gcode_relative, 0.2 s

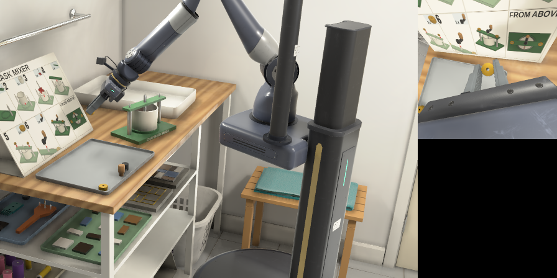R 482 433 133, 43 51 -74, 73 -68 -5, 25. Base. Camera -926 1540 769, 59 -72 -38, -76 -65 7

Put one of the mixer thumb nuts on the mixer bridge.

G91 G1 X11.8 Y-44.7 Z10.3 A-0.3 B-0.1 C-7.8 S12.6
